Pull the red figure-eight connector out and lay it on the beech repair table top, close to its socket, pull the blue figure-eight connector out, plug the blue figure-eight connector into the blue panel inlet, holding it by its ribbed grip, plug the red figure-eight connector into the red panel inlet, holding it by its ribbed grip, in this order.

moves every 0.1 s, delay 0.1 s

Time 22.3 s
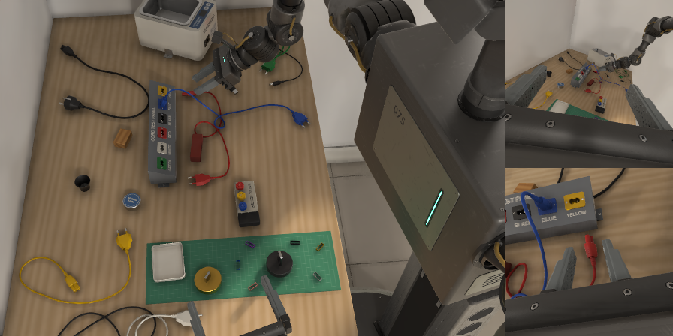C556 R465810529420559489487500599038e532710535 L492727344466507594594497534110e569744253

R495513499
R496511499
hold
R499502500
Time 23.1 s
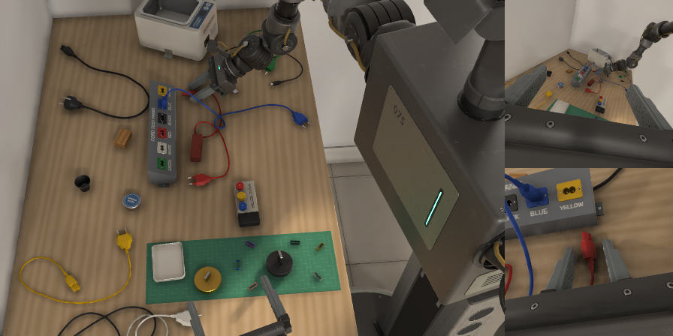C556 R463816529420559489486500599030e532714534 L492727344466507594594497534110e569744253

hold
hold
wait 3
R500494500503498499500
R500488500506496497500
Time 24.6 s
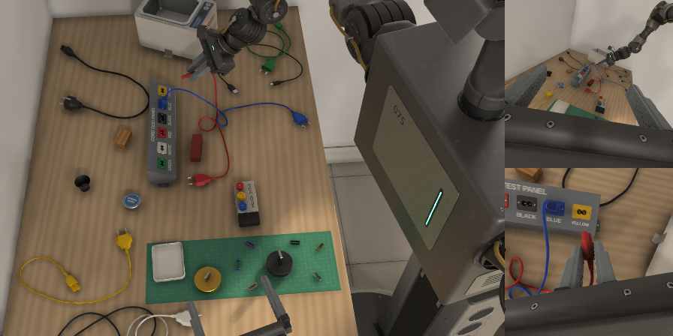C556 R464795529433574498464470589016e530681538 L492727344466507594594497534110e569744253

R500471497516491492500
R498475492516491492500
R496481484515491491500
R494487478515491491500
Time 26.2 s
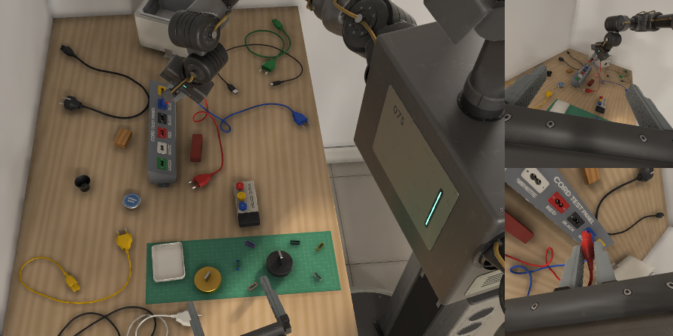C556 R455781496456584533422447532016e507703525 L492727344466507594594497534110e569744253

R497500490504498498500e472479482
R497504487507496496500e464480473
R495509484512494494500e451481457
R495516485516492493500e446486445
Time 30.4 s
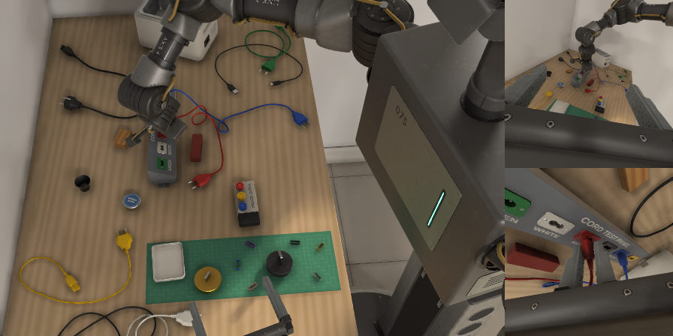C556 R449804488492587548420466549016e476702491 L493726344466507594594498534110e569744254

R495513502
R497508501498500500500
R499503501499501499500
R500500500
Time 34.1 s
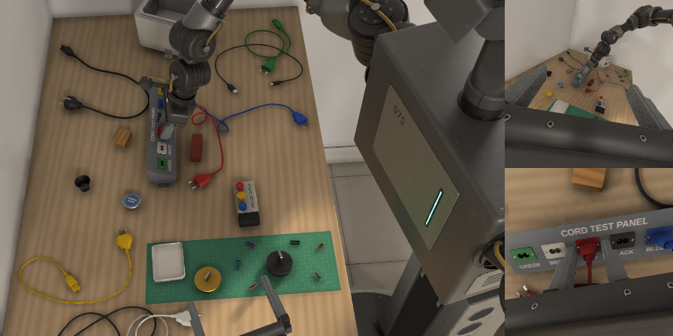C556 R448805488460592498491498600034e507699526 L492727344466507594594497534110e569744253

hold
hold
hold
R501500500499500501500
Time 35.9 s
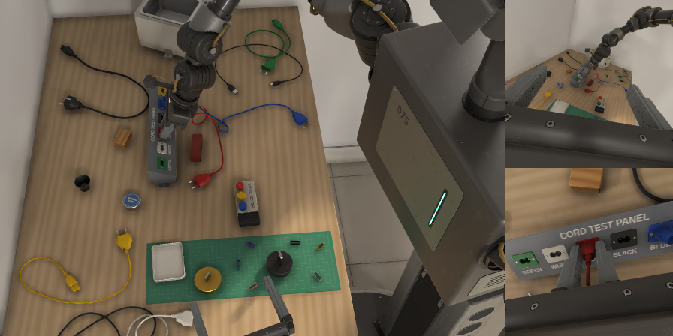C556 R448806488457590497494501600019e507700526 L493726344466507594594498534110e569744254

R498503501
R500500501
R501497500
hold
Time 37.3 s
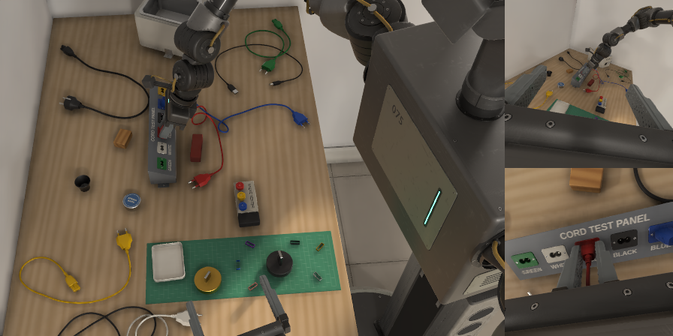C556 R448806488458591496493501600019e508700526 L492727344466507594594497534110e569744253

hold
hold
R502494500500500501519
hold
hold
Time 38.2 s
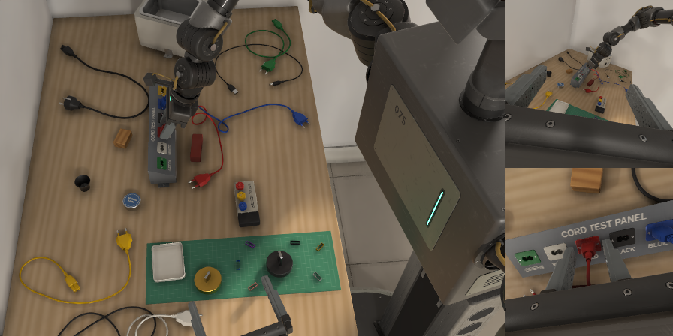C556 R448805488458590496494501600038e509699527 L492727344466507594594497534110e569744254

R504491500500500503500
R509479500500501506500
R514467501500501510500
R517460501499500514500
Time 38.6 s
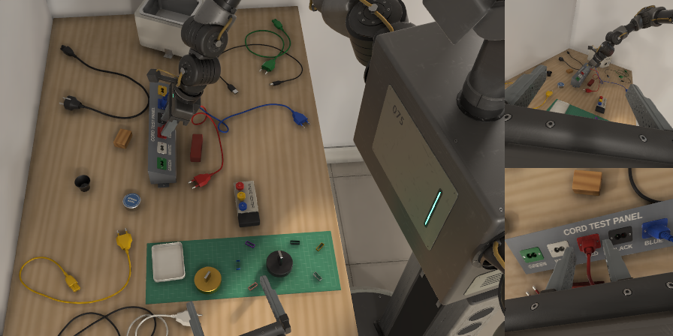C556 R451798488451587497494501600038e515697531 L492727344466507594594497534110e569744254

R517461502498499517500
R516466502498499519500
R514472501498500518500
R511478501499500516500
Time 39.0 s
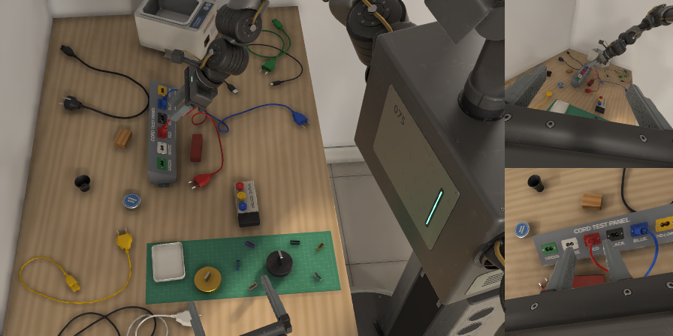C556 R457784488432574495493501600038e529691537 L493727344466507594594497534110e569744254

R508484501499500512500
R505490501500500509500
R502495501
R501499500500500502500
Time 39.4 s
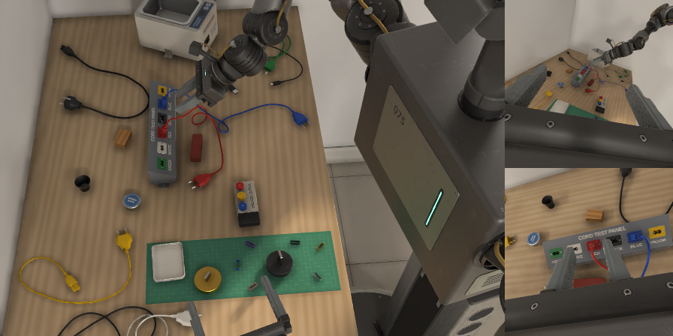C556 R460779489424565495493501600038e531691538 L492727344466507594594497534110e569744254

hold
hold
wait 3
R499501500
R499502500
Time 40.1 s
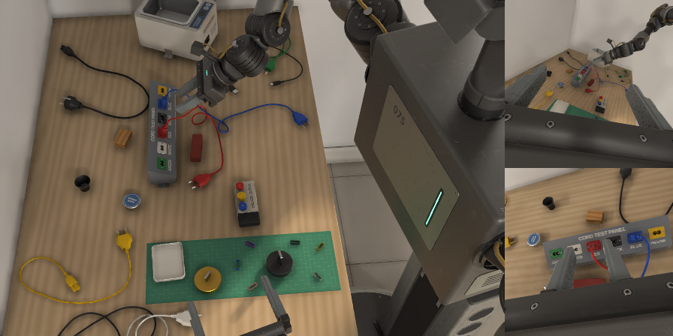C556 R460779489424564495494501600038e531691538 L492727344466507594594497534110e569744254

hold
hold
hold
hold
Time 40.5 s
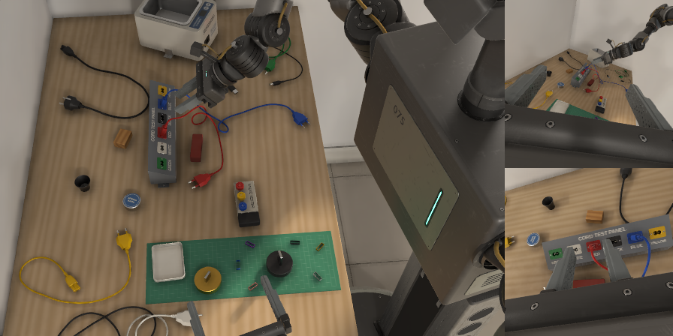C556 R459780489424564495493501600038e531691538 L492727344466507594594497534110e569744254

hold
hold
hold
hold
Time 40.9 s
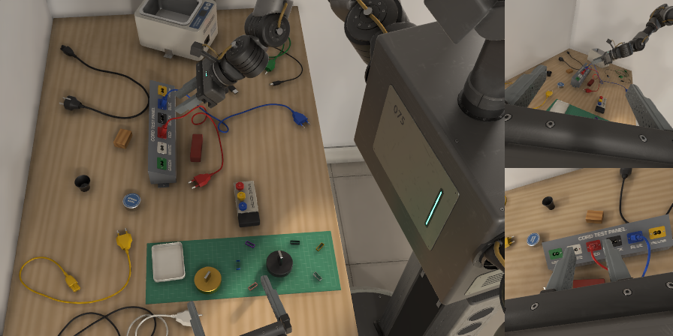C556 R459780489424564495494501600038e531691538 L492727344466507594594497534110e569744254

hold
hold
hold
hold
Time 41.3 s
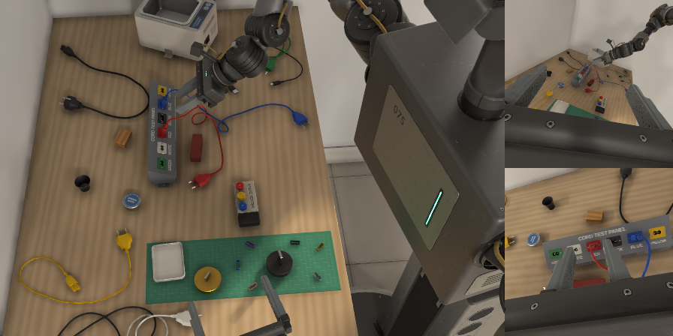C556 R459780489424564495494501600038e531691538 L492727344466507594594497534110e569744254

done
